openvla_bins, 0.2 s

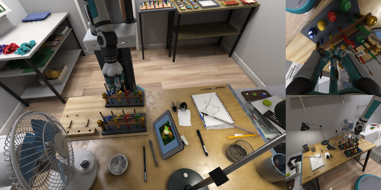R -149 -38 721, 3 84 54, -2 55 -84, 5, tips 0 -8 145, 10 -3 148, 7 9 146, -7 10 146, -9 -3 147. Base. Camera 668, -7 -65 -76

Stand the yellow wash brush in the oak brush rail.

128 130 131 128 128 128 20 128 128 128 128 128 128 128 128 128 128 128 128 128 127 127 128 128 128
